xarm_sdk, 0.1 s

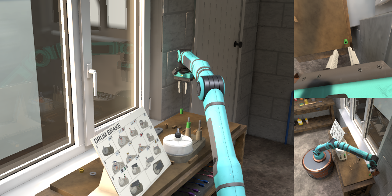R 721 -705 885, 0 0 -100, 100 3 0, 32. Base. Camera -388 1252 1564, 55 -78 -31, -82 -58 1
arm.set_servo_cartesian([720.9, -705.3, 885.3, 179.8, 0.0, 91.6])
arm.set_gripper_position(244)
base.move(0.0, 0.0, 0.0)

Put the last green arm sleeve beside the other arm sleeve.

arm.set_servo_cartesian([730.3, -718.2, 815.1, 179.9, -0.1, 90.6])
